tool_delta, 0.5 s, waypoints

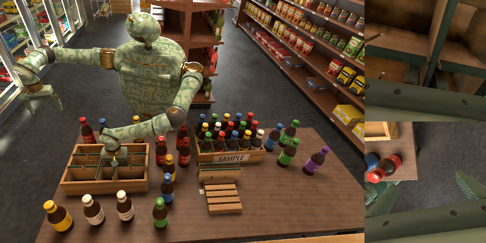R -610 629 745, 1 100 0, -97 1 -26, 110. L -267 838 588, 0 100 1, -100 0 -7, 20. Base. Camera 898, 4 66 75, 100 -6 0

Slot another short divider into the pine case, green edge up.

R500500500 L500495430500500501500
